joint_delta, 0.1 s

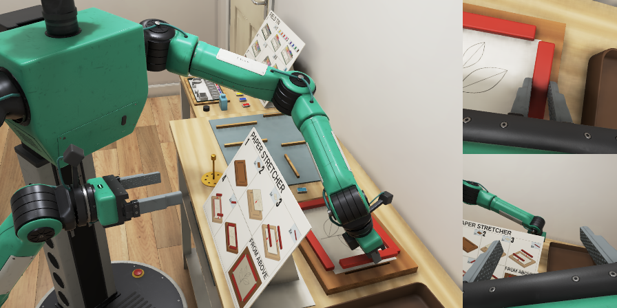R joints 28 28 -3 127 -94 65 -37, 532 -136 438, 41 91 -7, 88 -37 31, 110. L joints 74 32 -92 66 -128 78 102, 761 333 73, 25 40 -88, 85 -52 0, 23. Torso joints 702. Base. Camera 1054 -566 968, -54 63 -56, 75 66 2

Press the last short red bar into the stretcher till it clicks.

L487492499476501483491477
